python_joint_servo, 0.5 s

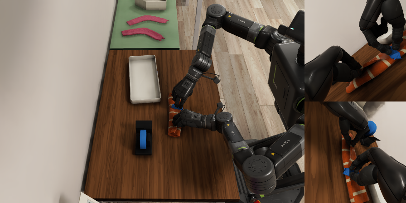R joints 107 42 -105 115 57 -43 37, 516 -62 37, 20 0 -98, 63 76 13, 2, tips 15 39 124, 24 55 125, 6 56 125, -10 41 66, -22 39 59. L joints 94 38 -109 122 -7 -64 101, 548 43 35, 58 -21 -79, -74 27 -61, 0, tips 18 -39 125, 25 -50 126, 8 -48 126, -10 -43 56, -22 -42 51. Torso joints 180. Base. Camera 683 863 1078, -2 -68 -74, -100 5 -1
right.servo_j([1.865, 0.734, -1.830, 2.015, 0.998, -0.758, 0.647])
right.gripper.move(0.002)
right.move_thumb(0.015, 0.039, 0.124)
right.move_index(0.024, 0.055, 0.125)
right.move_middle(0.006, 0.056, 0.125)
right.move_ring(-0.010, 0.041, 0.066)
right.move_little(-0.022, 0.039, 0.059)
left.servo_j([1.637, 0.672, -1.899, 2.128, -0.126, -1.117, 1.765])
left.gripper.move(0.000)
left.move_thumb(0.018, -0.039, 0.125)
left.move_index(0.025, -0.050, 0.126)
left.move_middle(0.008, -0.048, 0.126)
left.move_ring(-0.010, -0.043, 0.056)
left.move_little(-0.022, -0.042, 0.051)
torso.move(0.180)
base.move(0.000, 0.000, 0.000)

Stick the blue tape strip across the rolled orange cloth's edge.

right.servo_j([1.820, 0.755, -1.810, 2.102, 0.799, -0.804, 0.758])
right.move_thumb(0.015, 0.038, 0.124)
right.move_little(-0.022, 0.040, 0.059)
left.move_thumb(0.017, -0.065, 0.115)
left.move_index(0.020, -0.037, 0.120)
left.move_middle(0.005, -0.036, 0.119)
left.move_ring(-0.010, -0.043, 0.055)
left.move_little(-0.021, -0.042, 0.051)
